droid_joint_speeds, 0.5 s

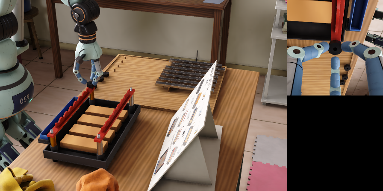R joints 9 9 118 2 43 -167, 383 -61 917, 0 0 -100, -92 39 0, 27, tips 0 -21 146, 18 11 147, -19 11 147. Torso joints 211. Base. Camera 1010 -1247 1585, -30 82 -48, 94 33 -1

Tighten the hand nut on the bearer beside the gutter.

[0.00, 0.01, 0.00, 0.00, -0.01, 1.64, 0.99, 0.000, 0.007, -0.004, -0.011, -0.005, -0.007, 0.012, -0.007, -0.007, 0.000, 0.000, 0.000, 0.000]
